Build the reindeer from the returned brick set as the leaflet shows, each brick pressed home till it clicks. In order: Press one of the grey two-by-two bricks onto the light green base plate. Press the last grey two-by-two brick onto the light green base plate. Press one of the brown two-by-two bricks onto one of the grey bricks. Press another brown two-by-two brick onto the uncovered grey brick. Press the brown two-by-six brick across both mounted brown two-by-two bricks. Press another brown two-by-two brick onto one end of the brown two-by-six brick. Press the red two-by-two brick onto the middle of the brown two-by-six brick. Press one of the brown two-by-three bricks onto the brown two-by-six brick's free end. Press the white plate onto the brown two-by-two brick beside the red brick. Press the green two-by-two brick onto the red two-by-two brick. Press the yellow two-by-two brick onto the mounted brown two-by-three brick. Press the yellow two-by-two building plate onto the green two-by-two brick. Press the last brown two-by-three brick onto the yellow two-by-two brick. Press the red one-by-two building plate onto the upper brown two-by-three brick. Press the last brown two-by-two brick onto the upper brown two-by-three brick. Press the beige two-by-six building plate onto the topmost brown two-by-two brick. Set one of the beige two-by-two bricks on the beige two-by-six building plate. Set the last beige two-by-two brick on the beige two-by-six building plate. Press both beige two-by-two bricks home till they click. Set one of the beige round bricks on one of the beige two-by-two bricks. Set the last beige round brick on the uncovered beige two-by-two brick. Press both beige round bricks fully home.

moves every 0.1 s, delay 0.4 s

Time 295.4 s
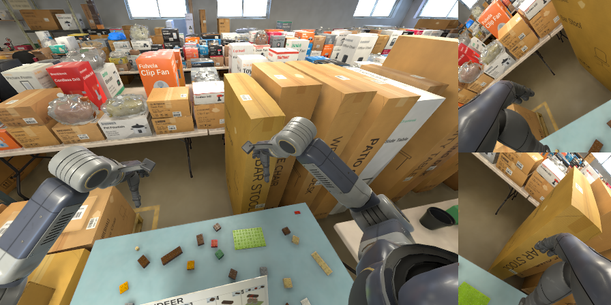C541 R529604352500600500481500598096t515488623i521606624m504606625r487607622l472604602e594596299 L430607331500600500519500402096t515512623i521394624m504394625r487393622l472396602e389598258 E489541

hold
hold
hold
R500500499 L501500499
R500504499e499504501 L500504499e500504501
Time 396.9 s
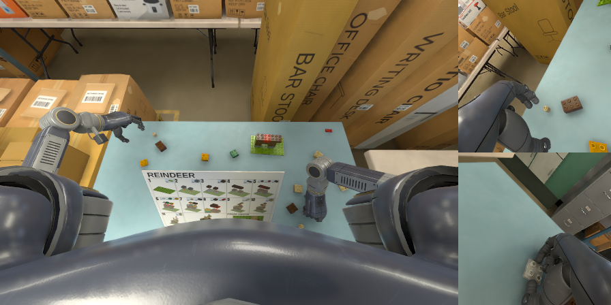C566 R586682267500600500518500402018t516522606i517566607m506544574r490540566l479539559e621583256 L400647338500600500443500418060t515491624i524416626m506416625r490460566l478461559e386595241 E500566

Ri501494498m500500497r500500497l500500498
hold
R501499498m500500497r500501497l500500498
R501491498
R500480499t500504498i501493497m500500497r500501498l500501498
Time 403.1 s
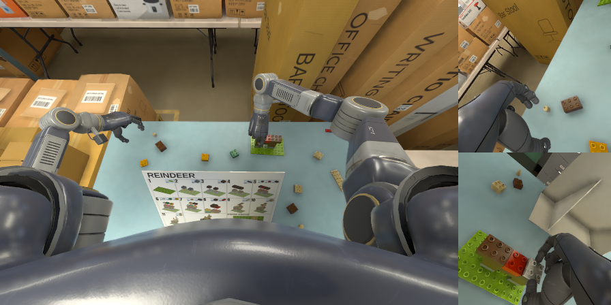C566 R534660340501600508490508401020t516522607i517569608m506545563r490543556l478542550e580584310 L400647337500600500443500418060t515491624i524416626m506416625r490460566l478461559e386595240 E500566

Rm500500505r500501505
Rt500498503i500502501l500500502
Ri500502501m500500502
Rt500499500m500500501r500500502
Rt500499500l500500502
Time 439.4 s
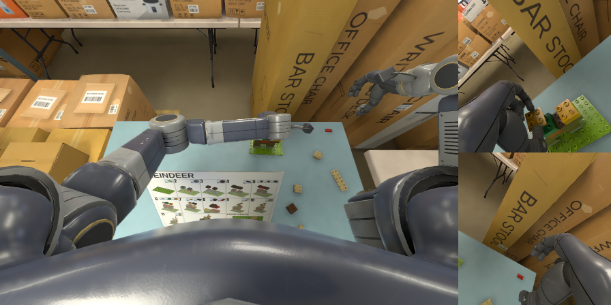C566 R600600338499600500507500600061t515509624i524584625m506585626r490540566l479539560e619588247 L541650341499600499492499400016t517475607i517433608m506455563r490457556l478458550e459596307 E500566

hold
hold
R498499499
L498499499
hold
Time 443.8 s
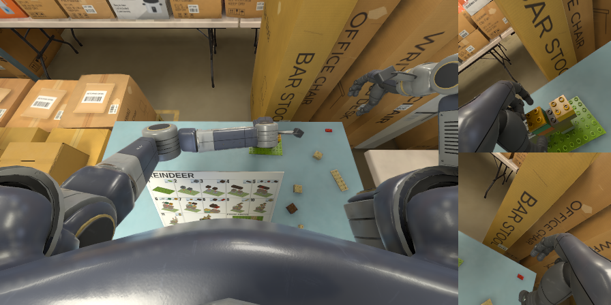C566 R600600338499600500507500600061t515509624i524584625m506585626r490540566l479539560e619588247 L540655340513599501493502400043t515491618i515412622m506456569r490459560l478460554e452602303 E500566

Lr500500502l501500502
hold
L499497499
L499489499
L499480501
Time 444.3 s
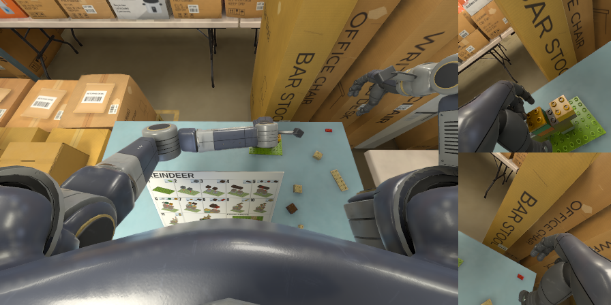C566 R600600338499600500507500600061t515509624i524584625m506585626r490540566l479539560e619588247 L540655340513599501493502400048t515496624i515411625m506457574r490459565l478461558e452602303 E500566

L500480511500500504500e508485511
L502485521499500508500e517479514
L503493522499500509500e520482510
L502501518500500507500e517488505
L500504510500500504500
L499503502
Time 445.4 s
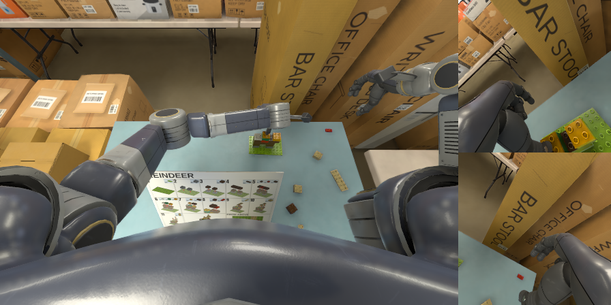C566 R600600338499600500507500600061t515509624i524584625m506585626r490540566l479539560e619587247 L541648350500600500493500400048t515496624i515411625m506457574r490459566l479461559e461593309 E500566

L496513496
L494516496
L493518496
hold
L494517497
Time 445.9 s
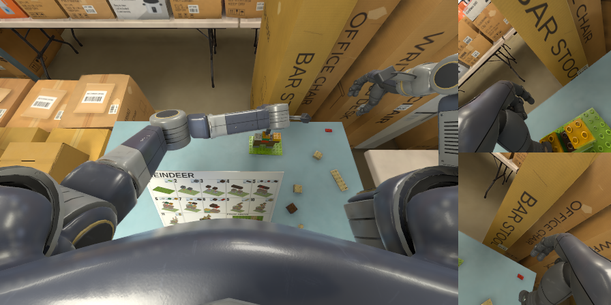C566 R600600338499600500507500600061t515509624i524584625m506585626r490540566l479539560e619588248 L541649351501600500493500400048t515496623i515411625m506457574r490459566l479461559e461594309 E500566

L496513498t498502501
L498508499
L498504500t498502501
L498501499
L498501499t499501500
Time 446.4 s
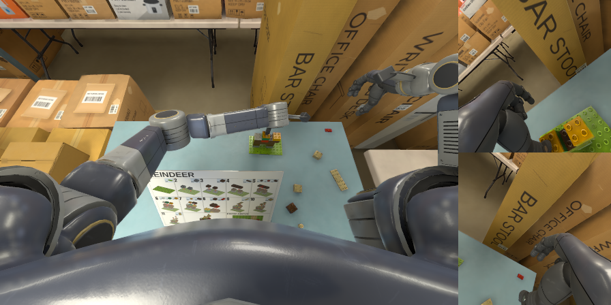C566 R600600339499600500507500600061t515509624i524584625m506585626r490540566l479539560e619588249 L541649351501600498493498400046t516495623i515411625m506457574r490459566l479461559e460594309 E500566

hold
L498501498
Lt498499500
hold
L499501499
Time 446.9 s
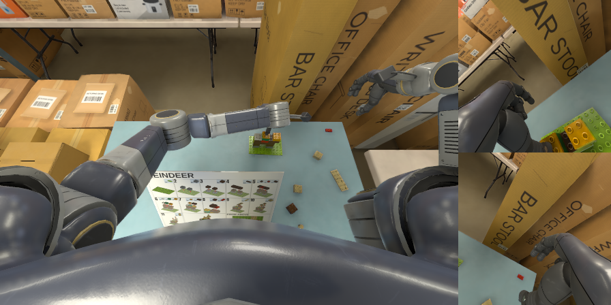C566 R600600338499600500507500600061t515509624i524584625m506585626r490540566l479539560e619587247 L541649351500600499493499400049t515497624i515411625m506457574r490459566l479461559e461594308 E500566

L499497499t498498500
L499494498t498498499
L499494499t501499500
Lt502500500
hold
hold
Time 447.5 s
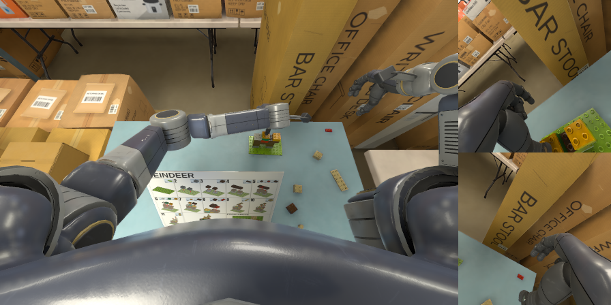C566 R600600338499600500507500600061t515509624i524584625m506585626r490540566l479539560e619587247 L541649351500600500493500400048t513497624i515411625m506457574r490459566l479461559e461594308 E500566

Lt501501500i501499500m500500501
Lt501504501i502495501m499499512
Lt501510501i505491501m499490532
Lt500513499i506486499m499462546
Lt500511498i506492499m501441537
Li504494499m501455518
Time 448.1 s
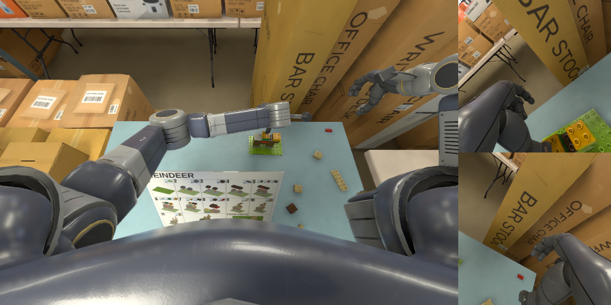C566 R600600338499600500507500600061t515509624i524584625m506585626r490540566l479539560e619587247 L541647351500600500493500400048t515496624i515410625m506457575r490459566l479461559e461593309 E500566

Li502497500m501474502
Lm501488500
Lt500501500m500492500
L498498498t500490501i500504501m500507500
L494490498500502500500t500483502i501512501m500511500
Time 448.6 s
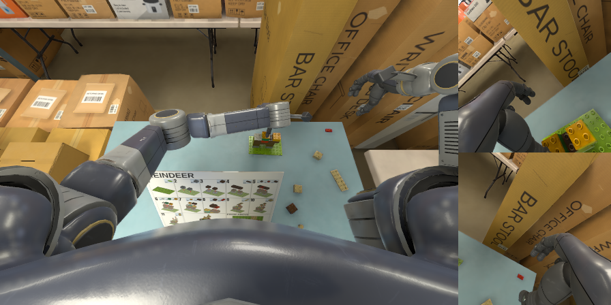C566 R600600338499600500507500600061t515509624i524584625m506585626r490540566l479539560e619587247 L541647350500600500493500400096t515511623i523396624m506403626r490459566l479461559e461593309 E500566

L487483498500504500500t500485501m500511500e485496505
L475482497500505500500t500488500i500507499m500512500e471498505
L462485495500506500500t500496500i500507499m500511500e459503501
L453489494500507500500t500496500i500503500m500505500e450507495
L449493494500508500500i500504500m500503500e447507490
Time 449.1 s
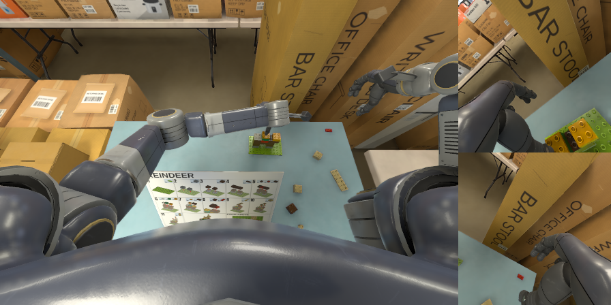C566 R600600338499600500507500600061t515509624i524584625m506585626r490540566l479539560e619588247 L539645350500600500491500400081t515500625i524404627m506404625r490459566l479461559e459593309 E500566

L448496495500508500500t500499500i500499500m500501500e447506485
L449497495500508500500t500492500i500504500m500505499r500500499l500500499e448504481
L449498494500508500500t500499500m500501500r500500501l500500501e450503476
L448499494499507501500t500493500m500504500r500501500l500500499e451500473
L447500495499507501500t500503500m500498501r500500501l500500501e453497469
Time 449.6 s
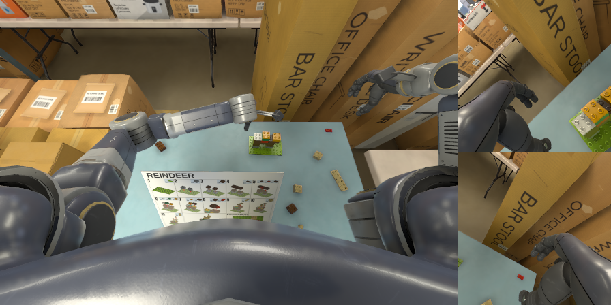C566 R600600338499600500507500600061t515509624i524584625m506585626r490540566l479539560e619588247 L516638348501600501478501402064t515492625i524412626m506414626r490459566l479461559e436595307 E500566

L447500495500508500500m500498500e454493466
L447501495500508500500e457490464
L447501495500507500500e461486464
L448502495500507500500
L448503495499507500500
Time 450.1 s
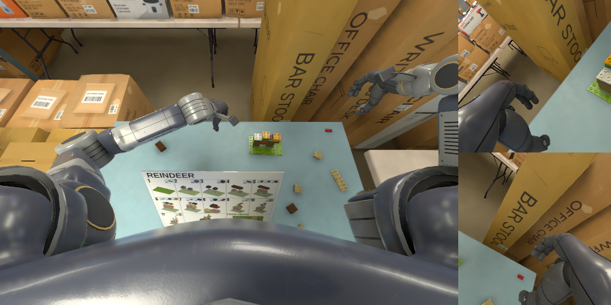C566 R600600338499600500507500600061t515509624i524584625m506585626r490540566l479539560e619588247 L488638345500600501464501407057t515488625i524415626m506417626r490460566l478461559e407596293 E500566

L448503495499508500500
L447503495500508501500e476474467
L448504495500507501500e480474470
L449506494500508500500
L450510494500508500500
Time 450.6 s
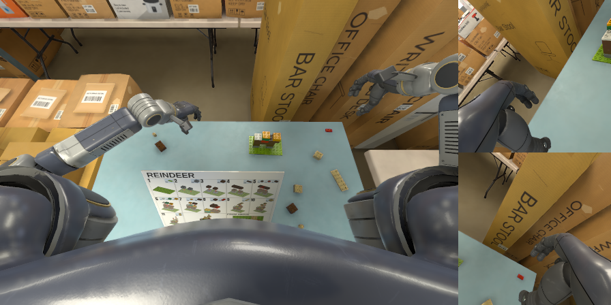C566 R600600338499600500507500600061t515509624i524584625m506585626r490540566l479539560e619588248 L462639343501600500452501412060t515490625i524415626m506415625r490459566l478461560e386588272 E500566

L452515495500508500500
L458524496500508500500
L466533496500508500500
L476539497500508500500
L486540498500507501500e510521504
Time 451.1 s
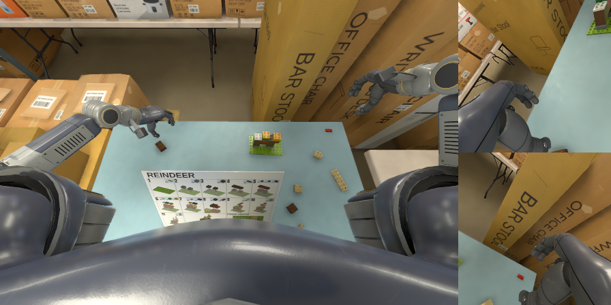C566 R600600338499600500507500600061t515509624i524584625m506585626r490540566l479539560e619588248 L433642340500600501440501420060t515490625i524415626m506415625r490459566l478461560e377577255 E500566

L493535498500506501500e509516507
L497526499500505501500
L499514499
hold
hold
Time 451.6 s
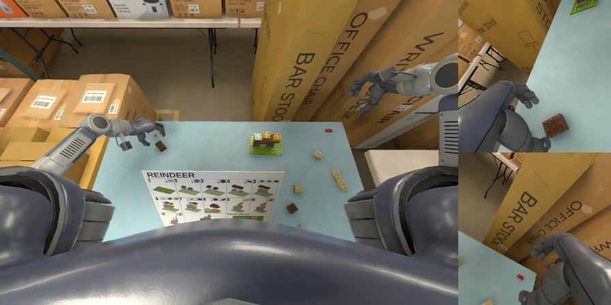C566 R600600338500600500507500600061t515509624i524584625m506585626r490540566l479539560e620588248 L417661339501600500429501429060t515490625i524415626m506415625r490459566l478461560e381587250 E500566

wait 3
L501499500
hold
hold
L500501499m500501500
L500507498t500496500i500504500m500505500
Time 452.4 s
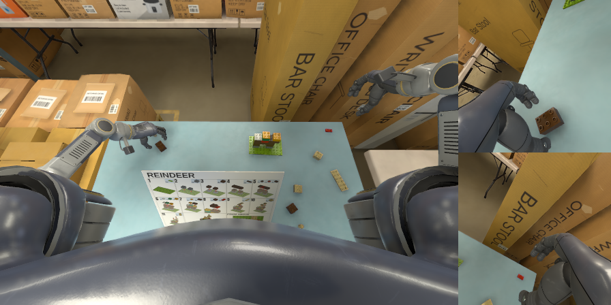C566 R600600338500600500507500600061t515509624i524584625m506585626r490540566l479539560e619588248 L416668339500600500426500433060t515490625i524415626m506415625r490459566l478461560e383591252 E500566

L500513498500499499500
L500515499i500504500m500505500
L499513499t500496500i500505500m500505500
L500507499t500496500i500505500m500505500
Lt500496500i500505500m500505500
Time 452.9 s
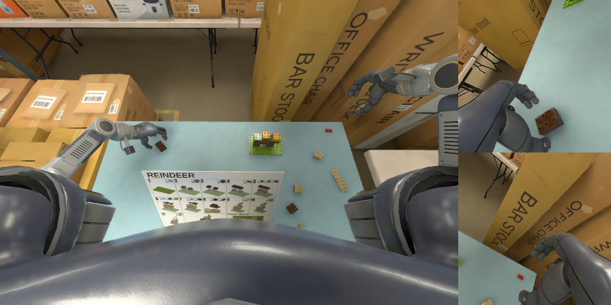C566 R600600338500600500507500600061t515509624i524584625m506585626r490540566l479539560e619588248 L416670339500600500426500433059t515490625i524416626m506417625r490459566l478461560e384592252 E500566

Lt500496500i500506500m500505500
Lt500496500i500506500m500505500
Lt500496500i500506500m500505500
Lt500495500i500506500m500505500
Lt500495500i500506500m500505500
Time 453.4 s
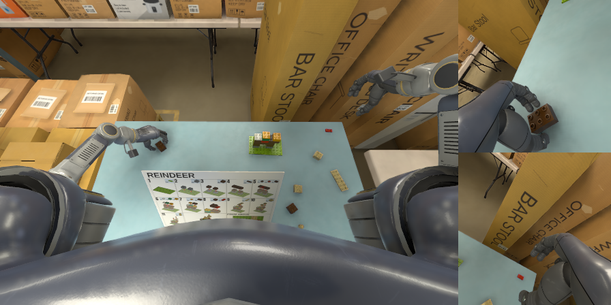C566 R600600338500600500507500600061t515509624i524584625m506585626r490540566l479539560e619588247 L416675339501600500427501432045t515484625i524424626m506425625r490459566l478461560e386595252 E500566

Lt499495500i500506500m500505500
Lt499499500i500502500m500505500
Lt500492498i499504498m500503498r500500499l501500499
Lt502479494i499510497m500508496r500500497l501500497
Lt503467489i498515495m499512494
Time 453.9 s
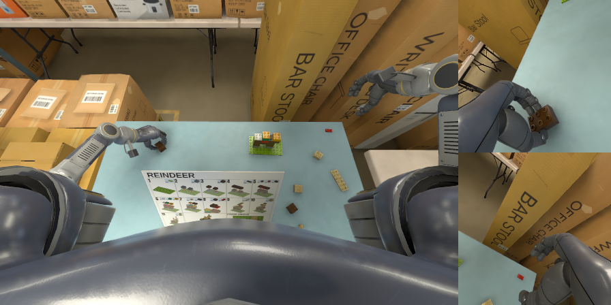C566 R600600338500600500507500600061t515509624i524584625m506585626r490540566l479539560e619588248 L416675339501600500427501432031t516478625i524432626m506432625r490459566l478461560e386595252 E500566

Lt504466488i498516495m499514494r500500497l501500497
Li497517494m499515494r500500497l501500497
L500498499
L500490499i498518494r500500497l500500498
L500480499r500500497l500500498e491487499
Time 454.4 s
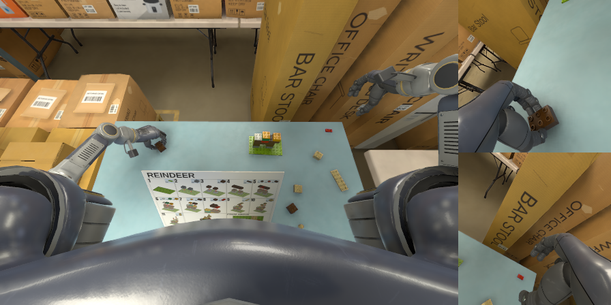C566 R600600338500600500507500600061t515509624i524584625m506585626r490540566l479539560e619588248 L416675339501600500427500432026t515476624i524435625m506434625r490460564l479461558e386595252 E500566

L501468499500497500500
L503459499500495500500r500499497l500499498
L509454499500494500500e487474496
L517453499500493500500e487471500
L527459500500493500500e490474505
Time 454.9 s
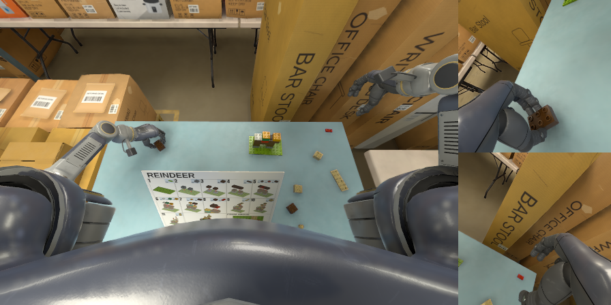C566 R600600338500600500507500600061t515509624i524584625m506585626r490540566l479539560e620588248 L416671339501600500427500432026t515475624i524435625m506434625r490460560l479461554e384592252 E500566

L536466500500493499500r499499499l500499499e494481511
L544476500500493499500e497487518
L548484499500492499500
L550490499500492499500r500498499
L551493500500492499500
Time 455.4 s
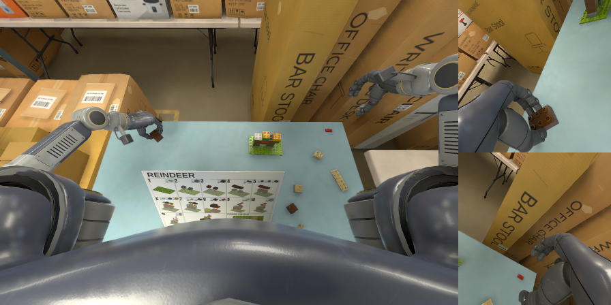C566 R600600338500600500507500600061t515509624i524584625m506585626r490540566l479539560e620588248 L422649339500600500434500425026t515475624i525435625m506434625r490459557l479460552e377578250 E500566

L551495500500492500500
L550496499500493500500
L550496500500493499500
L551496500500492499500e531522538
L551497499500492500500e536519540
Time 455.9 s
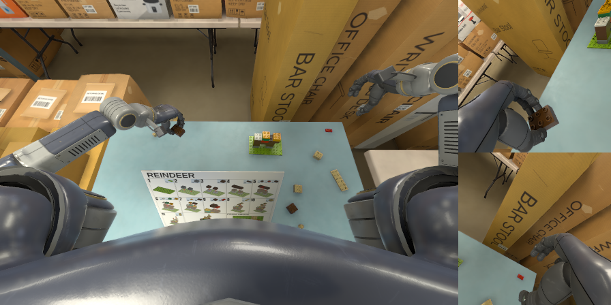C566 R600600338500600500507500600061t515509624i524584625m506585626r490540566l479539560e619588248 L450638339501600500446501416026t515475624i525435625m506434625r490457556l478459551e379579263 E500566

L550498499500493500500e540517538
L550499499500493500500e544514536
L551498499501492500500e547510535
L551499499501492499500e550507532
L551500499500493499500e551504528
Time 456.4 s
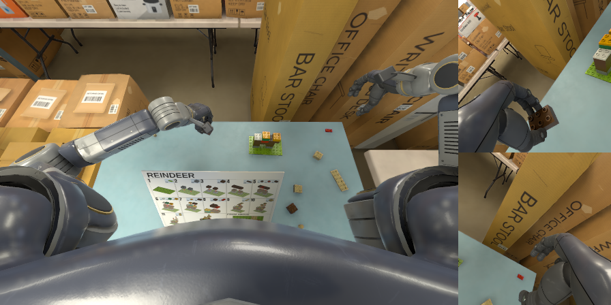C566 R600600338500600500507500600061t515509624i524584625m506585626r490540566l479539560e619588247 L479637339501600500459500409026t515475624i525435625m506434625r490457556l478459551e395593283 E500566

L551500499500493500500e553500524
L551500499501493500500e554497520
L550501499501493499500e554495515
L550502498500494499500e554493511
L550503498501494499500t505467488e555491507
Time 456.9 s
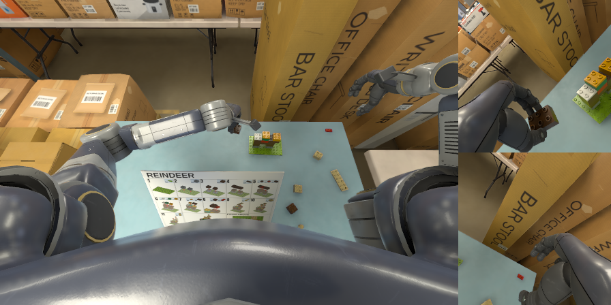C566 R600600338499600500507500600061t515509624i524584625m506585626r490540566l479539560e619587247 L507636340502600500473500404026t515475624i525435625m506434625r490457556l478459551e421598301 E500566

L549505499501493499500
L544509499501493499500
L536514498500495499500
L523515499500496499500
L510514499501497500500
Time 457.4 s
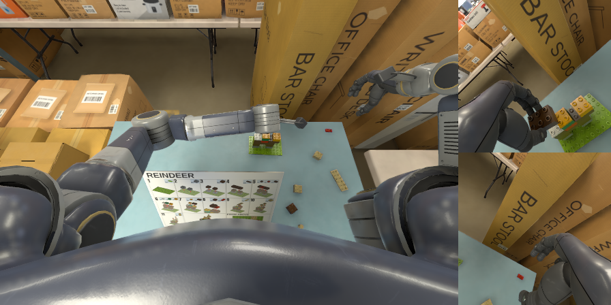C566 R600600338499600500507500600061t515509624i524584625m506585626r490540566l479539560e619588247 L536638340502600500486501401026t515475624i525435625m506434625r490457556l478459551e452594309 E500566

L502509499
hold
L499499499
hold
hold
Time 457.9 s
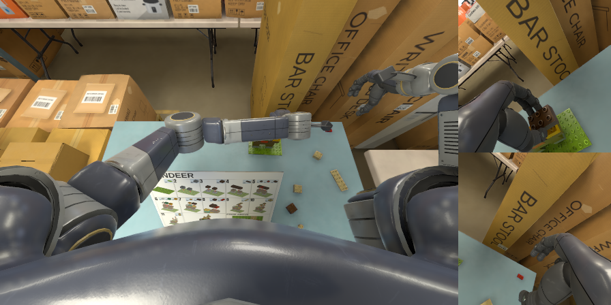C566 R599600338499600500507500600061t515509624i524584625m506585626r490540566l479539560e619588247 L552645340502600501496501400026t516475624i525435625m506435625r490457556l478459551e471593306 E500566

L499501498500501499500
L498503497500502499500
L498504498500502500500
L498504499
L498503499
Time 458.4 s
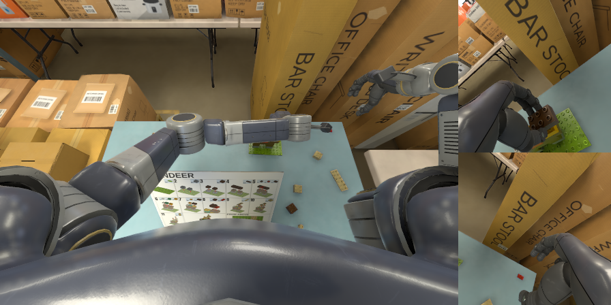C566 R600600338499600500507500600061t515509624i524584625m506585626r490540566l479539560e619588247 L553646340502600501496501400026t516475624i525435625m506435625r490457556l478459551e471593305 E500566

L499502499
L499502499
L499502498
hold
hold
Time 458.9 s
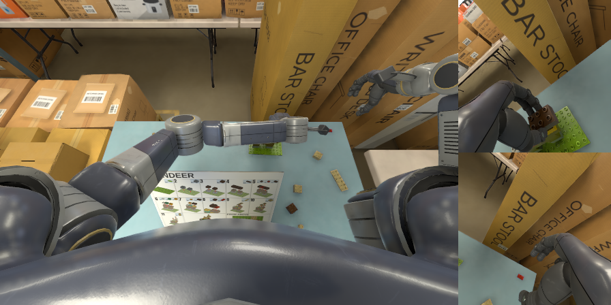C566 R600600338499600500507500600061t515509624i524584625m506585626r490540566l479539560e619588247 L552648339502600501494501400026t516475624i525435625m506435625r490457556l478459551e470594305 E500566

L498503499e500498501
L498506498
L497507498
L497508498
L496509497
L495511497
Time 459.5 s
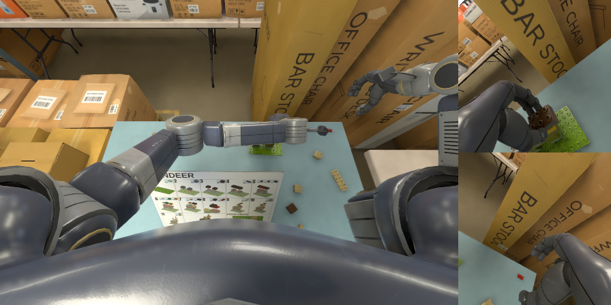C566 R600600338499600500507500600061t515509624i524584625m506585626r490540566l479539560e619588247 L552649339503600501494501400026t516475624i525435625m506435625r490457556l478459551e470594305 E500566

hold
Lt502467488i497517494
L497509498
L497506498
hold
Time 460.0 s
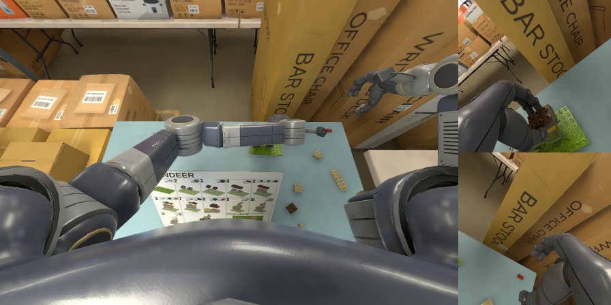C566 R600600338499600500507500600061t515509624i524584625m506585626r490540566l479539560e619588248 L552650340503600502494502400025t516475624i525435625m506435625r490457556l478459551e470595305 E500566

hold
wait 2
Rt500498501i499504501m500495498
Rt500491501i496511501m499481489
Rt500484500i494517499m499463470
Rt501482498i494515498m500466456
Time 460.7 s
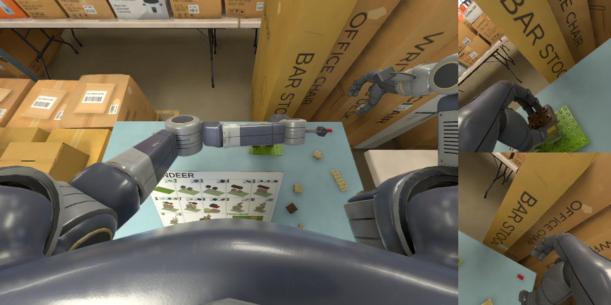C566 R600600338499600500507500600061t515509624i524584625m506585626r490540566l479539560e619588248 L552650339503600501494502400025t516475624i524435625m506435625r490457556l478459551e470595305 E500566

Ri495511498m501480462
hold
Rm501499493
Rt500499500m500500498
Rt500502500i500499500 Lt502469489
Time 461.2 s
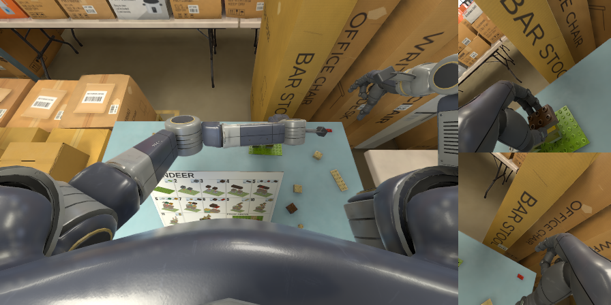C566 R600600338499600500507500600068t515492624i517603625m505545588r490540566l479539560e619588248 L552650339503600501494502400025t516475624i524435625m506435625r490457556l478459551e470595305 E500566

Rt500514501i500491501 L498504499t501485496i499508498m500507498
Rt500516500i500488501 L499501499500500500500t500501500i500499500m500500501
Rt500515496i500489500 L499499499t500501500i500498500m500498500
Rt500512489i500490492 Lt500502500i500497500m500497500
R501502500500501500500t501512484i500489485 L499494499t500503500i500496500m500496500
R503506502500504500500t500508488i500489483 L499485499t500507500i500492500m500492500r500502502l500501502
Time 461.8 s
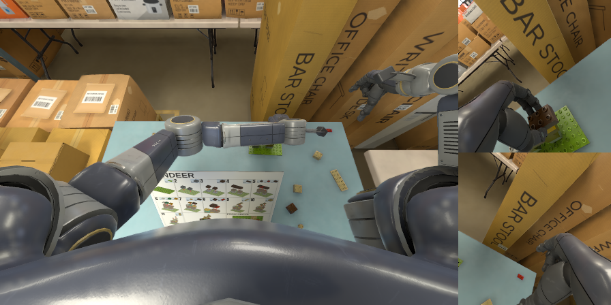C566 R600600338499600500507500600068t515490623i515602625m506543575r490540566l479539560e619588248 L552650339503600501494502400026t516475624i524435625m506435625r490457556l478459551e470595305 E500566

R506511505500509500500t500505492i500497492e499502502 L494476499t499506500r500503504l500501503
R509517508500512499500i501497496e498504503 L486470500t499503500m500495500r500502507l501503504e487492510
R511521510500514499500t500504499i501496498m500500499r500500499e496508505 L474471501i499498500l501501505e476494510
R512523511500516500500t500507499i501492497m500500497r500500497l500500497e494510507 L461479501r500500503e465502507
R512524511500517500500t500502500i500499499m500500499r499500500l501500500e493510508 L453488501t500499500r500500502l500500503e458507503
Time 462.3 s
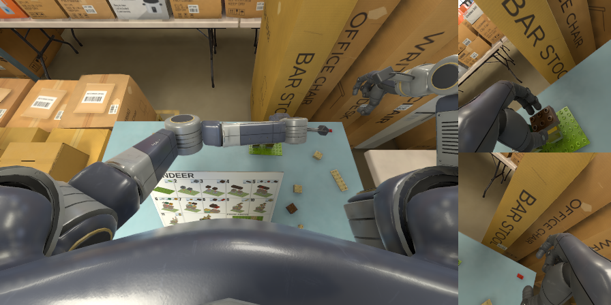C566 R600601339499600500509500600034t517514611i516581615m506543575r490540566l479539560e618588248 L552648339503600501493501400034t516479624i524430626m506430625r490457556l478459551e470594305 E500566

R512525511500518499500t500498500m500500501r500500501l500500501e493510509 L450493502r500500502e455508499
R513525511500517499500 L450496502r500500502l500500502e455509495
R513525511501517499500 L450499501499500501500r500500502e455509491
R513525511501517499500 L450499501e456507488
R513525510500517499500 L450499502e456506485
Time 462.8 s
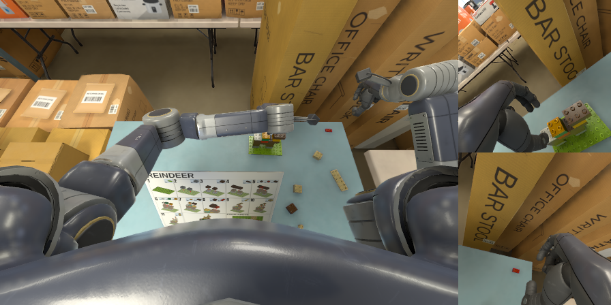C566 R607613345499600500537501593022t516521606i517573607m506543573r490540564l479539558e616592250 L536634340503600502494502400044t515483624i523424626m506424625r490459563l479461558e454594309 E500566

R512526510500517500500 L450500502e456505481
R511526510500518500500 L450501502e458503478
R511526510500518499500 L450502502500500501500e459502475
R512526510500517499500 L450502502e461500472
R511526509501517499500 L450502502499500501500e462498470
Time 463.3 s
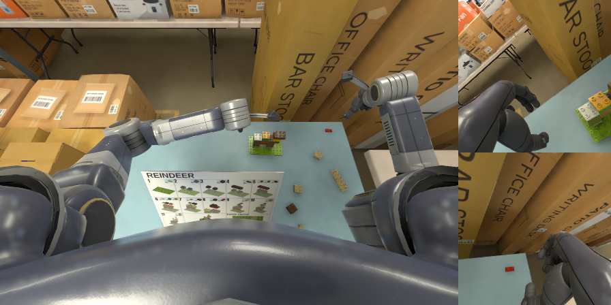C566 R615628352500600500566500575027t516518607i516576607m506543574r490540566l478539560e612597256 L509633341503600501493501400044t515483624i523424626m506424625r490459566l478461560e428598303 E500566

R509528507501517499500 L449504502e464497468
R507529505500517500500 L449505502e466495466
R506529504500517500500 L450504502e470493465
R504530503500517499500 L450505502e474491465
R502530502500517499500 L450506501500500501500e477489466
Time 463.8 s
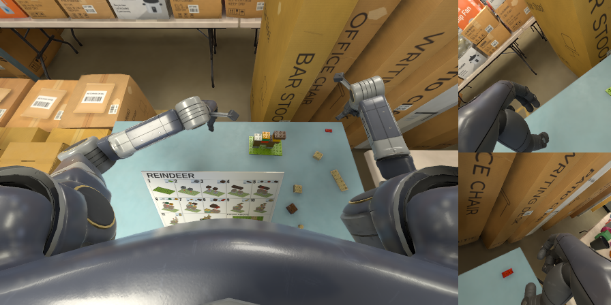C566 R622642357500600499585500552027t516518607i516576607m506543574r490540566l478539560e607601266 L484634343502600501493501400044t515483624i523424626m506424625r490459566l478461560e406599288 E500566

R502529501500516500500 L454506501e481489470
R501527501501515500500 L459505501
R501524500501514500500 L467504501
R500522499500512500500 L476502501
R500514499500508500500 L486501500
